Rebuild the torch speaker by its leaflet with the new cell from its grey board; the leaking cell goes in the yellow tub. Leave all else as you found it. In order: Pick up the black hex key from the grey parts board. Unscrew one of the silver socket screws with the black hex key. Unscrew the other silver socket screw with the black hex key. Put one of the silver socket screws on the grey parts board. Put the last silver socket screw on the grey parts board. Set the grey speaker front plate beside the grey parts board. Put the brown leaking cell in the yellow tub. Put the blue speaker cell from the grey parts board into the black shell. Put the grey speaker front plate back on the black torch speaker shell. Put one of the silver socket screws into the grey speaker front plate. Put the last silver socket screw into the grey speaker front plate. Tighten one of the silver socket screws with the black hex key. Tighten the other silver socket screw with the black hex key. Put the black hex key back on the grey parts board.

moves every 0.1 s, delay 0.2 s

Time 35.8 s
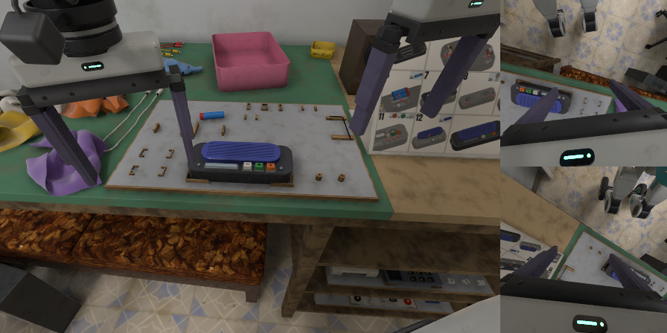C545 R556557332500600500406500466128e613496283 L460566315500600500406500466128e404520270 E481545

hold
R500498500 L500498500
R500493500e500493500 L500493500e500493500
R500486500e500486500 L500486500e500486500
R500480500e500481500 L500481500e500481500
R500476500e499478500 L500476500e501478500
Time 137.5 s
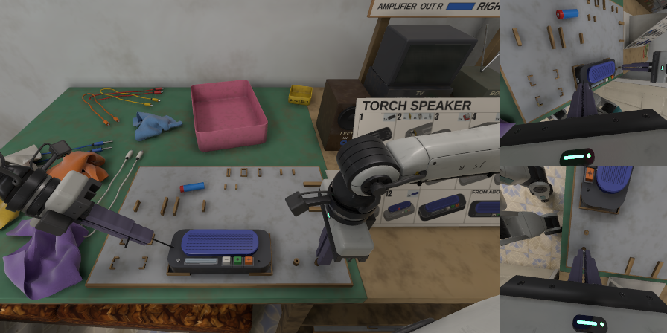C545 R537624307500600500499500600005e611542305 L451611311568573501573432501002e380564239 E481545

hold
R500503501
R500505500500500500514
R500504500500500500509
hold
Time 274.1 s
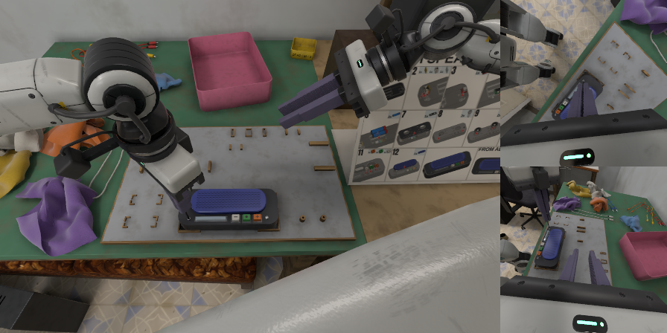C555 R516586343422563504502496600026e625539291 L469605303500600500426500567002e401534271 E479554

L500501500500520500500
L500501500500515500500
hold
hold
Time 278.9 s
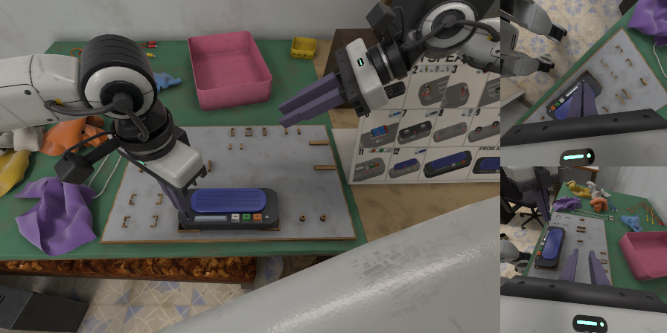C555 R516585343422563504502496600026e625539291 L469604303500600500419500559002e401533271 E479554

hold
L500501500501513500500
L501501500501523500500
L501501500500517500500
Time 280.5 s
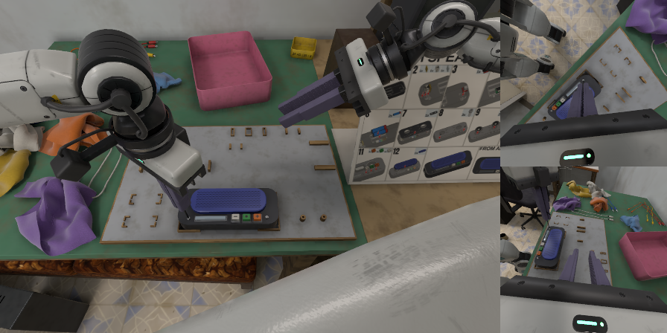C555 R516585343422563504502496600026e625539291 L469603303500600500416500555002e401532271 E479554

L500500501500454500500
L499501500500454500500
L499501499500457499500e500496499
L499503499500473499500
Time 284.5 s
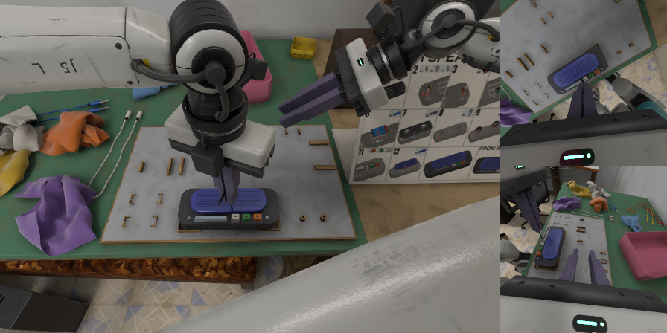C555 R516585343422563504502496600026e625539291 L492597303500600500596500472002e420521279 E479554

L518500500500446500500
L518500500500446500500
L518500500500447500500
L518502500500447499500
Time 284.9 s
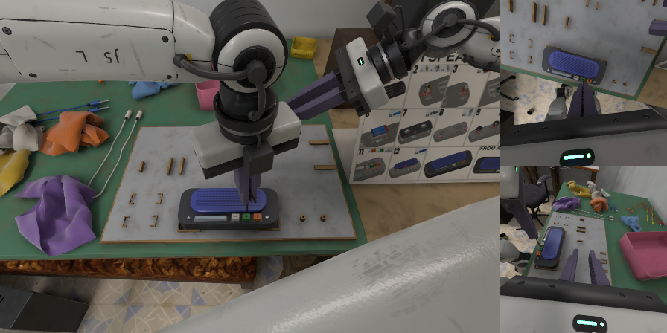C555 R516585343422563504502496600026e625539291 L500597303500600500587500550002e428517281 E479554

L517505500500449500500
L514510500500462500500
L509513500500477500500
L504510500500489499500
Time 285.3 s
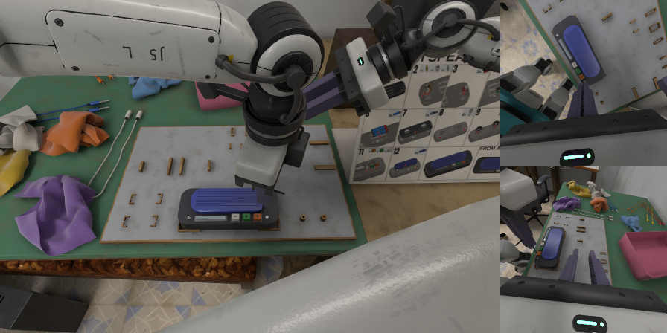C555 R516585343422563504502496600026e625539291 L508598303500600500528500596002e437515282 E479554

hold
hold
hold
hold
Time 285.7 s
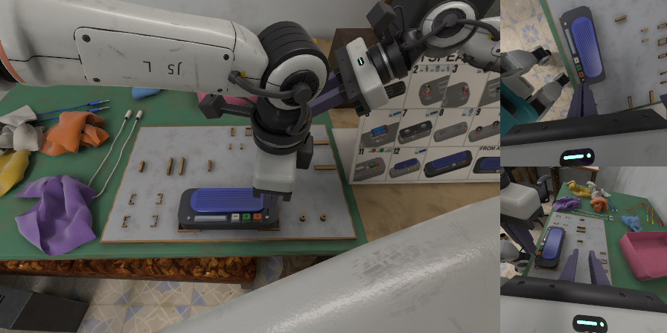C555 R516585343422563504502496600026e625539291 L509602303501600500514500599002e439516282 E479554

L500500500500500501500
hold
hold
hold
L500504500
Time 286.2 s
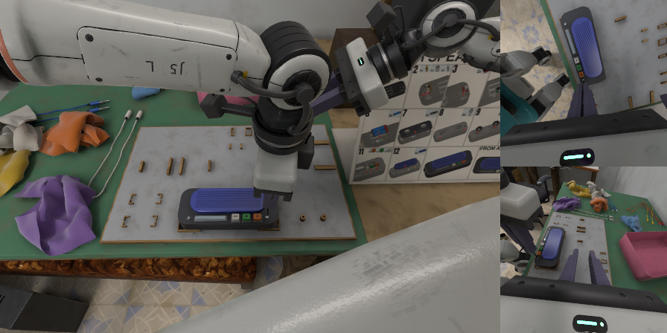C555 R516585343422563504502496600026e625539291 L509602303500600500514500599002e440516282 E479554

L499507500
hold
hold
hold
hold
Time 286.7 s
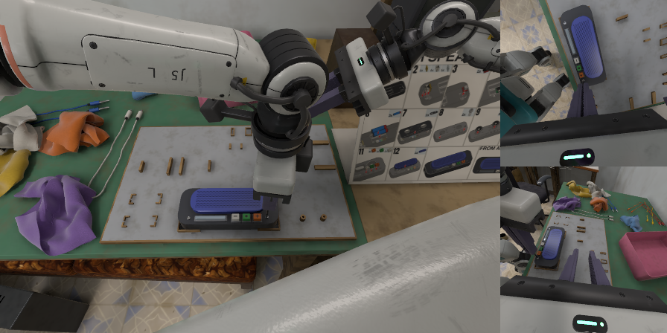C555 R516585343422563504502496600026e625539291 L509603303500600500514500599002e439516282 E479554

hold
L500501500501521500500
L500501500501543500500
L500501500500551500500
L499501500500552500500
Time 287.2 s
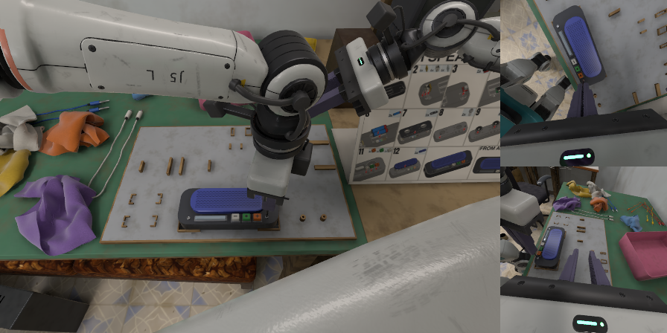C555 R516585343422563504502496600026e625539291 L509603303500600500535500594002e439517282 E479554

L499501499500552500500
L499501499500552500500
L499501500500552500500
L499501500500552500500
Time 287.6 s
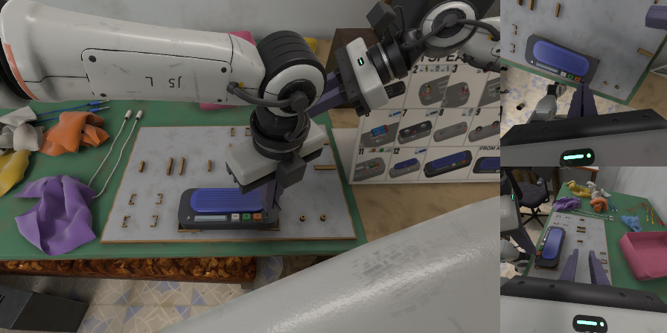C555 R516585343422563504502496600026e625539291 L509603303500600500591500542002e438520283 E479554

L499501500500552500500
L499501500500552500500
L499501500500552500500
L499501500500552500500
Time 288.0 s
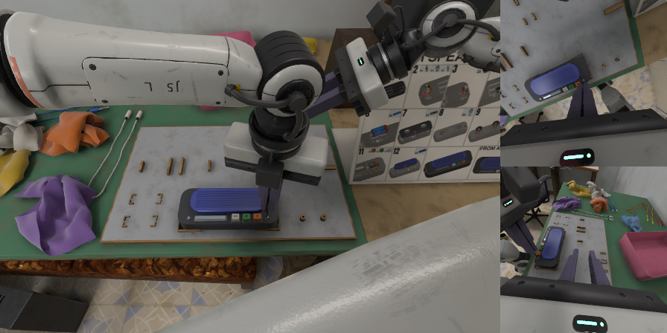C555 R516585343422563504502496600026e625539291 L508603303500600500594500465002e437523284 E479554

L499501500500552500500
L499501501500552500500
L500501501500552501500
L500501501500551501500
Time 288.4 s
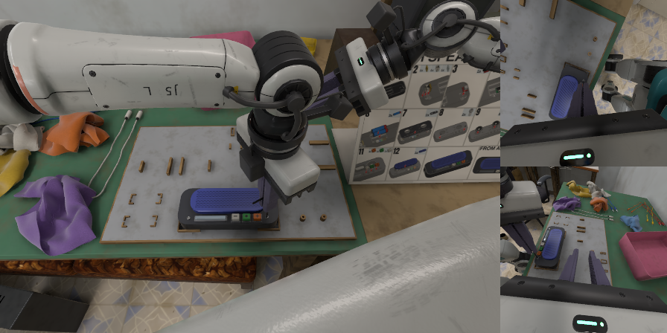C555 R516585343422563504502496600026e625539291 L508604303500600500542500409002e436526284 E479554

L500501501500551500500
L500501501500552500500
L500501501500552500500
L500501501500552500500
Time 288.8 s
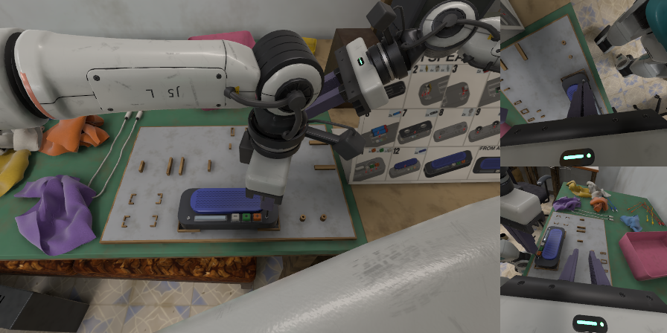C555 R516585343422563504502496600026e625539291 L508604303500600500466500406002e436528284 E479554

L500501501500552500500
L500501501500552500500
L501501500501552500500
L501501500501552501500
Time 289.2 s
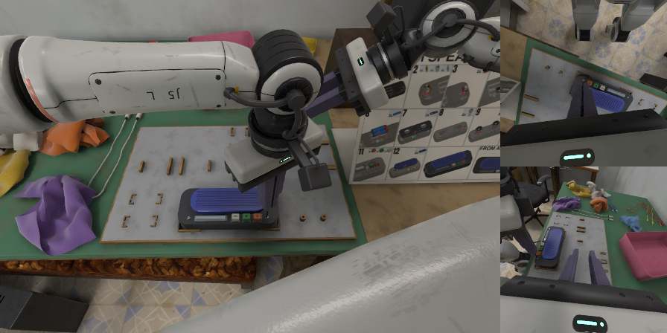C555 R516585343422563504502496600026e625539291 L508604304500600500410500457002e436530284 E479554

L501501500500552501500
L501501500500551500500
L500501500500546500500
L500501500500540500500
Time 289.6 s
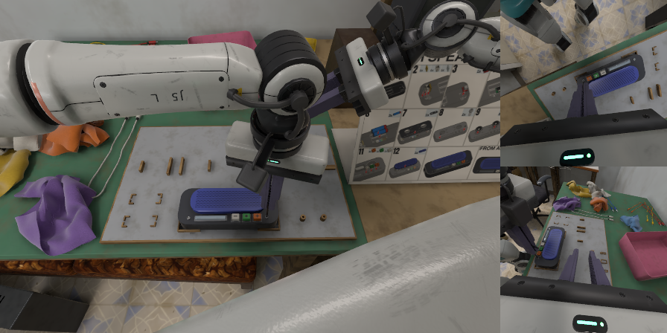C555 R516585343422563504502496600026e624539291 L509604304500600500406500534002e436531284 E479554

L500501500500531500500
L500500500500521500500
L500499500500506500500
L500497500500492500500
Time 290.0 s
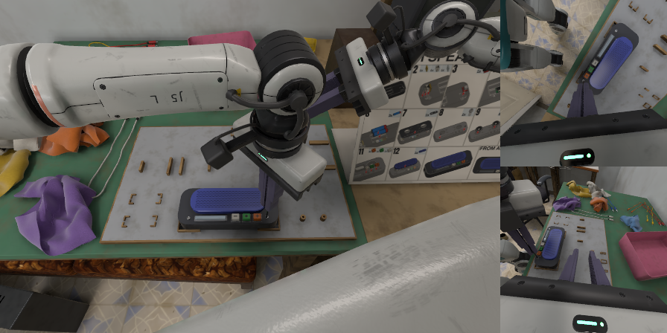C555 R516585343422563504502496600026e625539291 L509604304500600500437500577002e436532284 E479554

L500495500500487500500
L500495500500488500500
L500498500500489500500
L500500500500486500500
